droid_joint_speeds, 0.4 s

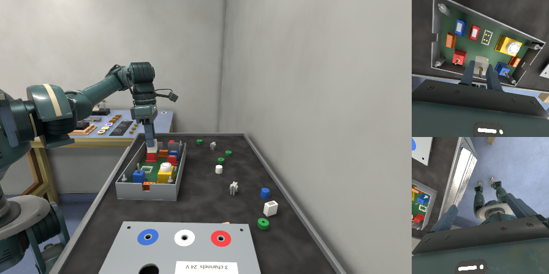R joints 126 7 -81 97 -52 97 -84, 283 51 1300, 0 0 -100, 0 -100 0, 110. L joints 67 124 -47 134 -67 92 -113, 218 429 1189, 11 2 -99, 77 -64 7, 26. Torso joints 497. Base. Camera 778 105 1457, -65 66 -37, 70 71 3

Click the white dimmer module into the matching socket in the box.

[0.00, 0.00, 0.00, 0.01, 0.00, 0.00, 0.00, 0.00, -0.15, -0.16, 0.01, 0.17, -0.10, 0.00, 0.16, 0.86, 0.000, 0.000, 0.000, 0.000]
